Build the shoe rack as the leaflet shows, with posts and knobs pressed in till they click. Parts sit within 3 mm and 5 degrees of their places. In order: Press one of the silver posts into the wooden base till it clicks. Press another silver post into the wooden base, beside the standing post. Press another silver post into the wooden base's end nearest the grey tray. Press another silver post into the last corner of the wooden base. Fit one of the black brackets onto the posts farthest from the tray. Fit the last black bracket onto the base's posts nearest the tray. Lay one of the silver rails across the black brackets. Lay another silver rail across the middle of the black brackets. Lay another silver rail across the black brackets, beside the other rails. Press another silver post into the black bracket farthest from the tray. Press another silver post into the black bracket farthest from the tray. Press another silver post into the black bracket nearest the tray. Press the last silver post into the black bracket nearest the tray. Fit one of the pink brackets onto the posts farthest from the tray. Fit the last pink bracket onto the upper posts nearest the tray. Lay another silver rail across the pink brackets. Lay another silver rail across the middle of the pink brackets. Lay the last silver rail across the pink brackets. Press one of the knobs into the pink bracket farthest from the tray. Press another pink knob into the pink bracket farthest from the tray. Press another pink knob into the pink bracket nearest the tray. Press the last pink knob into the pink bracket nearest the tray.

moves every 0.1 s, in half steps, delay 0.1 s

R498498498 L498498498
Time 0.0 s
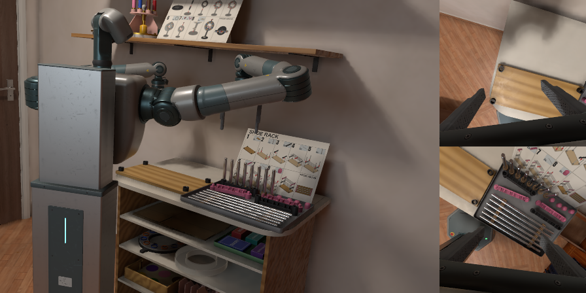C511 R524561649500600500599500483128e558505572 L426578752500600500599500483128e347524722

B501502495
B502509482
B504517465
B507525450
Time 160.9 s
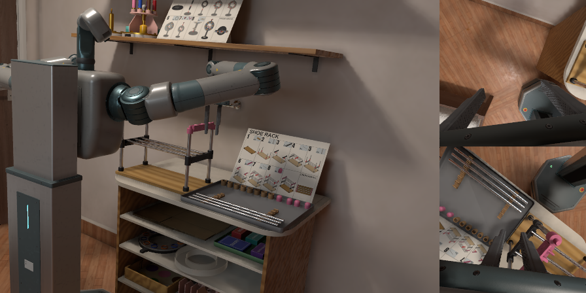C511 R497571667500600500400500506033e537504593 L323577754500600500599500486128e249531718

R519572465500454500500
R519572465500452500500
R521570466500452500500
R521572466500452500500
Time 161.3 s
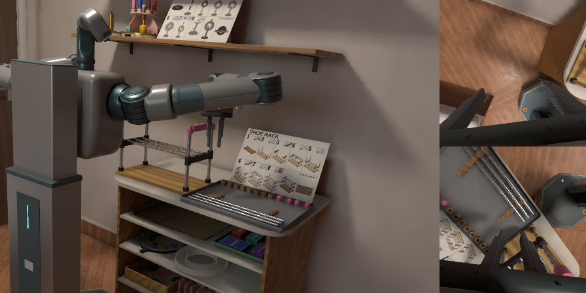C511 R500583662500600500402500479033e539511587 L323577754500600500599500486128e249531718

R521572464500454500500
R521572464500454500500
R519570467500454500500e503534467
R519570467500454500500e501534469
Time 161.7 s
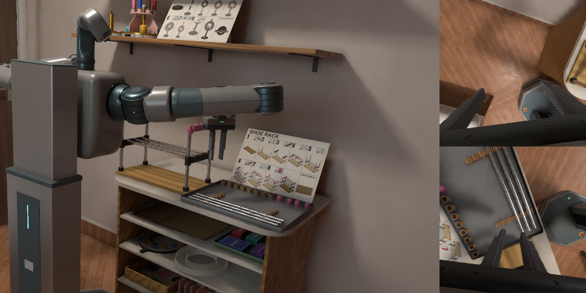C511 R503595656500600500411500454033e540519581 L323577754500600500599500486128e249531718

R519572465500452500500e501528465
R521572464502452500500e498532464
R521572464502452500500
R519568467500456500500
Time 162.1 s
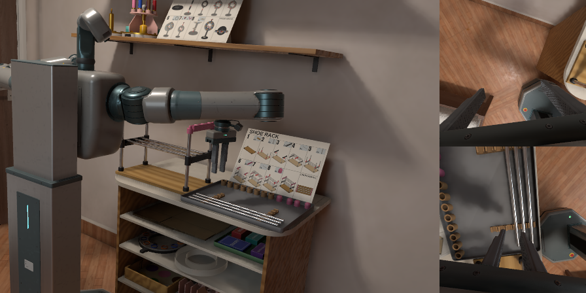C511 R507607651500600500427500432033e540524575 L323577754500600500599500486128e249531718

R516560471500460500500
R513546478500470500500
hold
R503510493
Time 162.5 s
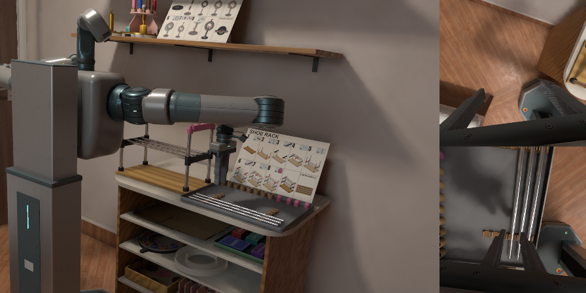C511 R509617647500600500443499418033e540529570 L323577754500600500599500486128e249531718

hold
hold
hold
R524506482500500498483
R547516466
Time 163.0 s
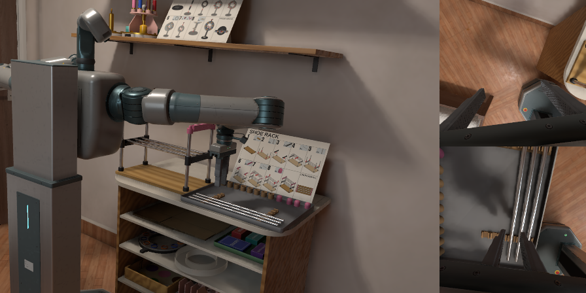C511 R510618646500600500445500417033e539530569 L323577754500600500599500486128e249531718

R575528448
R586536440
R582542443
R566548453
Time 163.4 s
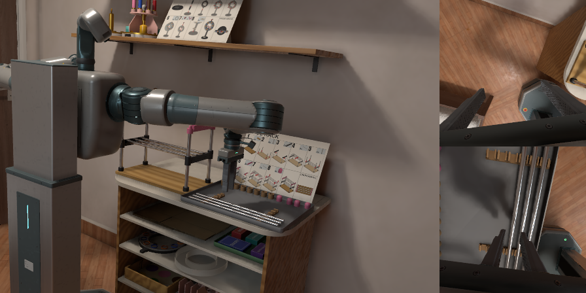C511 R520622640500600500445500417033e537533559 L323577754500600500599500486128e249531718

R542554469
R522556484
R509556493e506506513
R504548497e507502517
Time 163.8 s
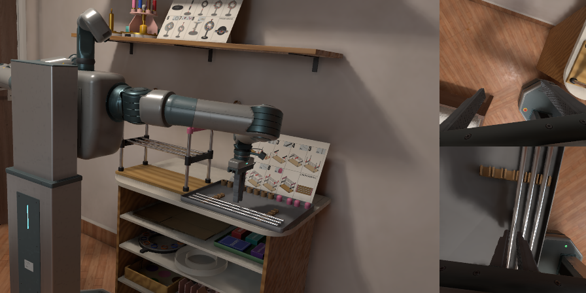C511 R528631634500600500445500417016e536536554 L323577754500600500599500486128e249531718

R500532498
hold
hold
hold
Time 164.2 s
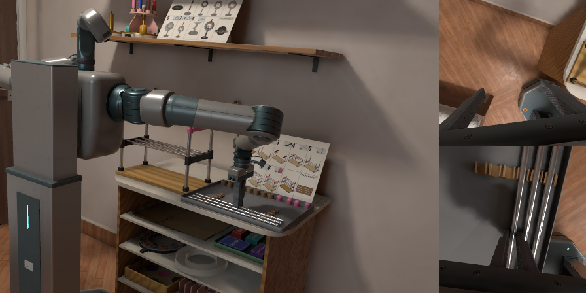C511 R529637634500600500445500417016e536536556 L323577754500600500599500486128e249531718

hold
R500498498500500500484
hold
hold
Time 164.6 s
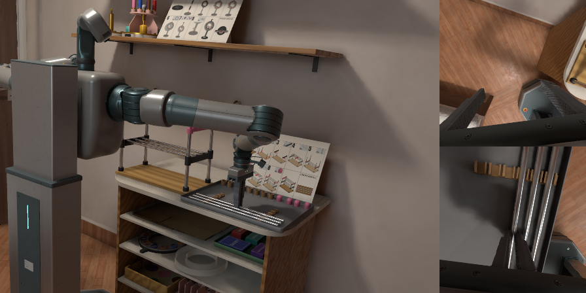C511 R529637633500600500445500417012e536536556 L323577754500600500599500486128e249531718

hold
R500482500
R498452500
R496414503
R495384505
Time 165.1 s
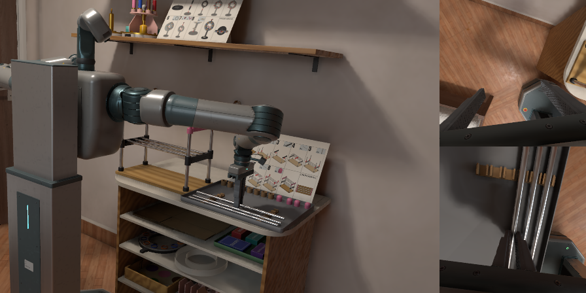C511 R529633634500600500445500417012e536536555 L323577754500600500599500486128e249531718

R493366505
R491360505
R491358507
R491358507
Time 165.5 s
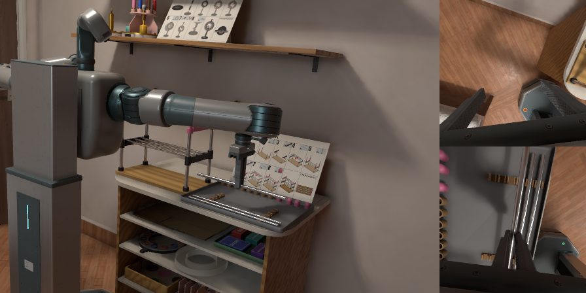C511 R528612635501600500445500417012e535533551 L323577754500600500599500486128e249531718

R491356507e502464510
R491356507
R489356508
R489358508
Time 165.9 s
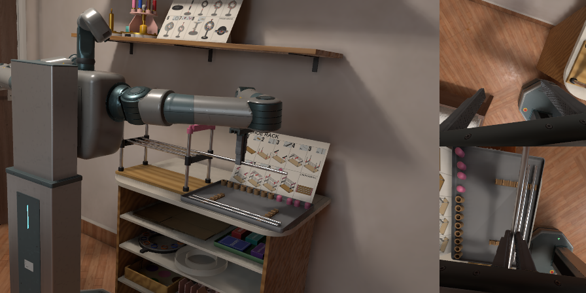C511 R527588636501600500445500417012e535528551 L323577754500600500599500486128e249531718

R486362512
R483372519
R467396535e507438560
R444430559
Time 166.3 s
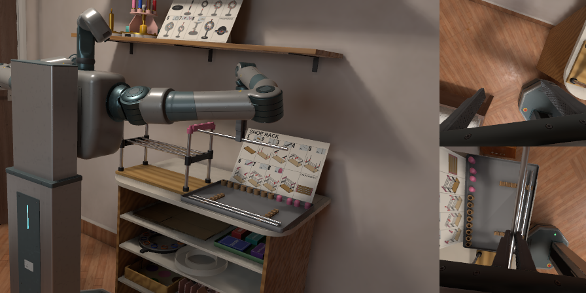C511 R524566639500600500445500417012e536521557 L323577754500600500599500486128e249531718

R426462582
R412484597
R407494603
R403496604502500502500e495444624
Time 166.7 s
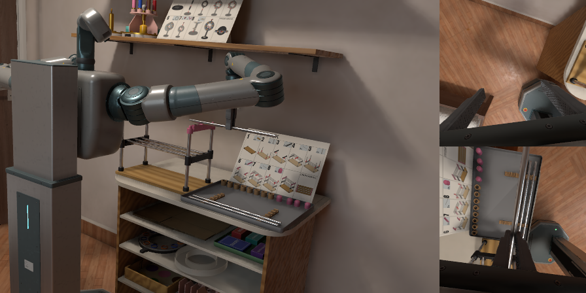C511 R513560652501600499445500417012e537511571 L323577754500600500599500486128e249531718

R405498604e487446627
R405498604e480448631
R405498606e474454635
R405498606e466460637
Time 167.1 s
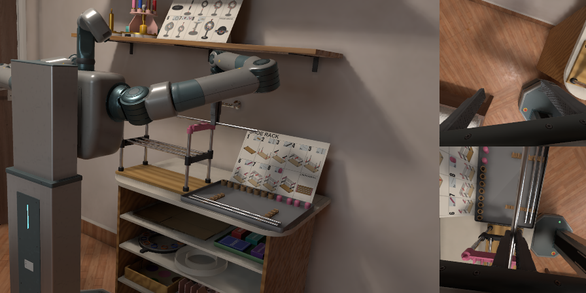C511 R497559670501600499445500417012e536502593 L323577754500600500599500486128e249531718

R405498606e460464636
R405500604e454470633
R405500604e447474632
R405500604e441478628
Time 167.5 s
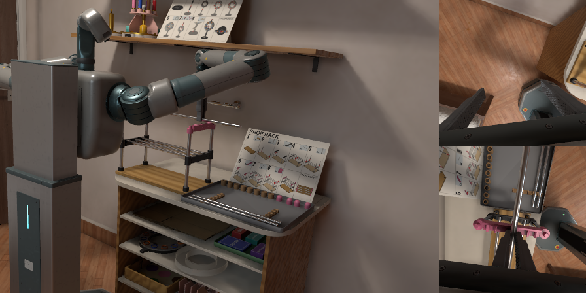C511 R481559688501600499445500417012e530495615 L323577754500600500599500486128e249531718

R407500603e434484625
R407500605e428488622
R407498603e423492617
R407498603e416494614
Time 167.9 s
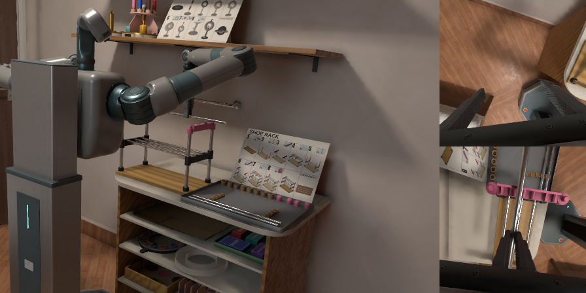C511 R466560706500600499445499417012e519491636 L323578754500600500599500486128e249531718

R415498592
R433500575
R455498549
R478498526
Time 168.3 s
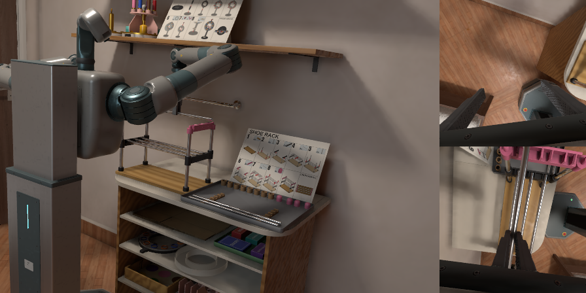C511 R452560721500600499445499417012e506490653 L323578755500600500599500486128e249531718

R493504507
R498518500
R499528496
R499534496
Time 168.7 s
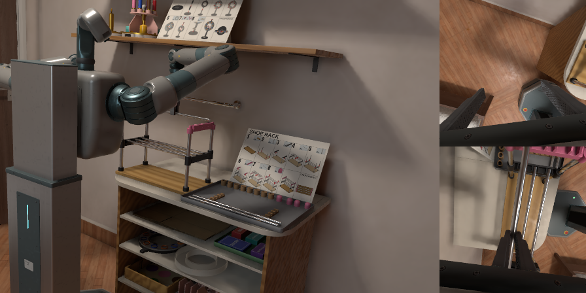C511 R450561723500600500445500417012e504491657 L323577754500600500599500486128e249531718

R501528496
hold
hold
hold
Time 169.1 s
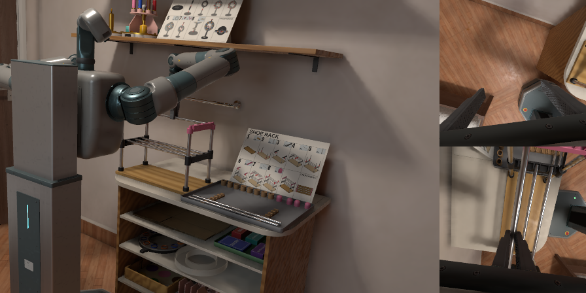C511 R451566723500600500445500417012e504494657 L323577754500600500599500486128e249531718

R500500498
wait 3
R499500496500500500516
hold
hold
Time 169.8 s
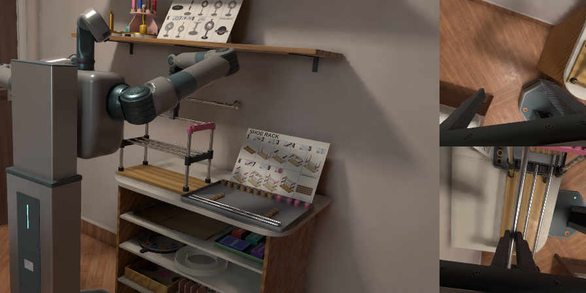C511 R450566723500600500445500417028e504494658 L323577754500600500599500486128e249531718

R502498498
R505486493
R510464486
R523452466
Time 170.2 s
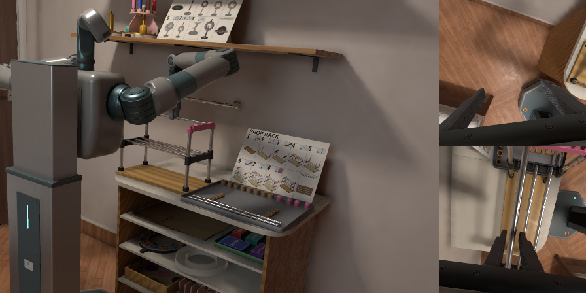C511 R451565723500600500445500417028e504494658 L323577754500600500599500486128e249531718

R541458437e540476441
R559472410e560484418
R570488392e572494402
R577494385500500500506e575504393
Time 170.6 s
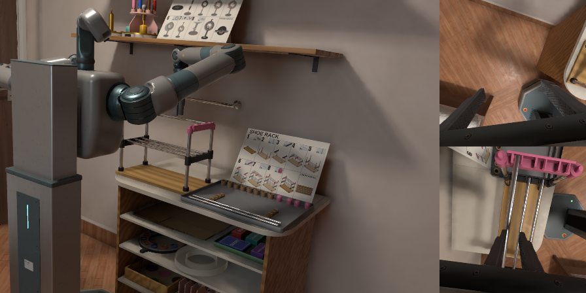C511 R457559713500600500445500417028e510490649 L323577754500600500599500486128e249531718

R577498383e572510390
R577498383e567512384
R577498383
R577500381
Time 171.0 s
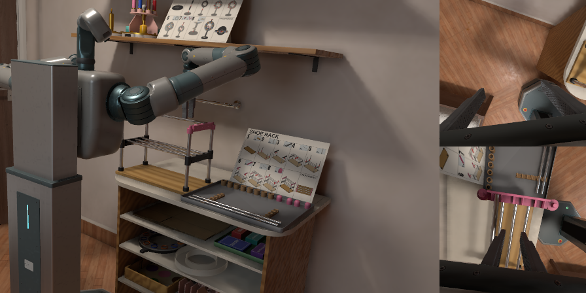C511 R468559697500600501445501417034e522491630 L323577754500600500599500486128e249531718

R577500381498500500500
R575512385
R570532392e543548382
R562562403e537556395
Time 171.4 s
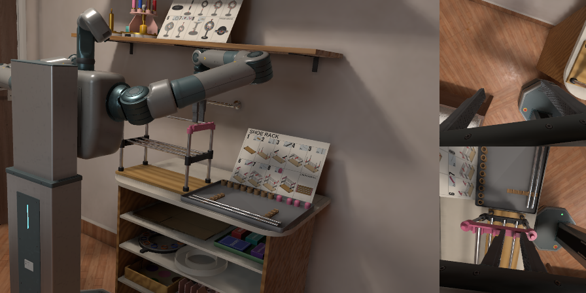C511 R483560676500600501445501417034e532496609 L323577754500600500599500486128e249531718

R552588419e531564412
R546606430e527570423
R541614437
R539616437
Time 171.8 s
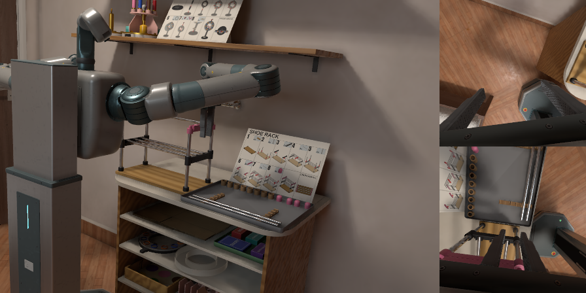C511 R491572664500600500445500417034e537506592 L323577754500600500599500486128e249531718

R539616437
R539616437
R539616439e504564431
R539616439e499558429
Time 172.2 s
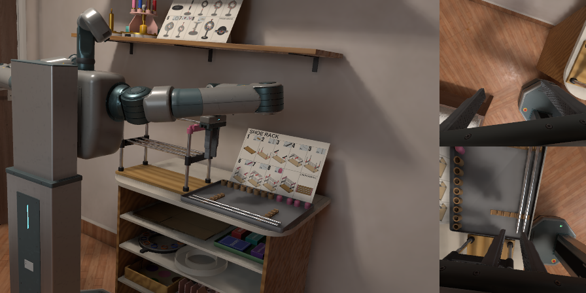C511 R498594652500600500445500417034e540518580 L323577754500600500599500486128e249531718

R537614440
R534602444
R528582455
R519556469
